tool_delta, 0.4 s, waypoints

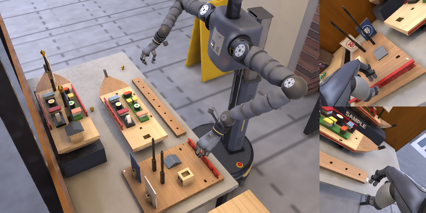R -84 1092 1639, 0 100 0, -96 0 -28, 30, tips 15 24 124, 24 69 125, 6 70 125, -10 40 66, -21 39 60. L 196 1149 934, 0 100 0, 88 0 48, 20, tips 14 -30 124, 24 -64 125, 6 -64 125, -9 -40 65, -21 -39 59. Base. Camera 1205, -1 67 74, 100 1 0

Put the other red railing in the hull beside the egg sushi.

R500500500500500500501t500500500i500500500m500500500r499500500l500500501 L502500518500500500499t500500500i500500500m500500500r500500499l500500500 B500500500
